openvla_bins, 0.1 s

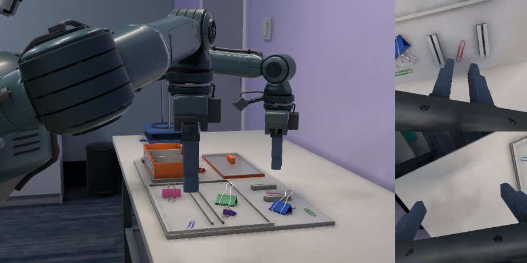R -11 61 774, 0 98 18, -4 -18 98, 110. L 176 68 1150, 1 98 19, 21 -18 96, 22. Base. Camera 1157, 0 -98 -18

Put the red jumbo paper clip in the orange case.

128 128 128 128 128 128 255 129 132 128 129 129 129 52 128 128 128
